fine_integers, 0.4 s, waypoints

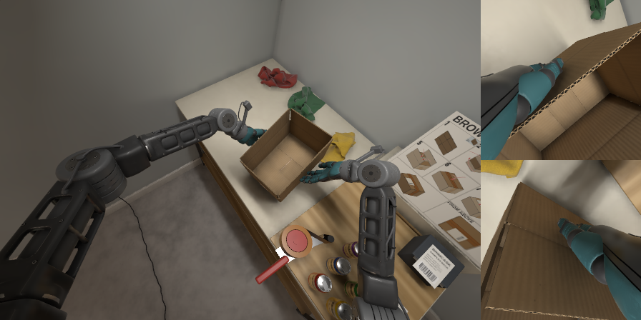R 583 -161 1014, 56 81 -18, -16 -10 -98, 30, tips 56 103 75, 27 143 98, 4 154 101, -17 142 100. L 599 -43 999, -37 -88 -31, -62 -2 78, 29, tips 55 -104 74, 27 -143 98, 4 -153 101, -18 -144 98. Base. Head 10 62. Camera 223 11 1597, 46 8 -88, 17 -98 0
58266,-16123,101445,-16620,5902,-3906,2982,5569,10340,7487,2715,14290,9793,437,15354,10125,-1744,14207,9958,59925,-4292,99853,16582,-9060,1382,2935,5526,-10363,7432,2724,-14319,9753,433,-15278,10149,-1761,-14430,9759,0,0,0,1740,10819

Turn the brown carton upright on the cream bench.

60355,-18237,96609,-15200,7824,-1609,1480,5634,10296,7502,2615,14190,9892,337,14354,11225,-1747,14246,10033,61396,-7295,96663,17583,-7683,-1552,2450,5588,-10331,7430,2624,-14019,10053,433,-14609,10826,-1651,-14007,10327,3,1,-1,1738,10819
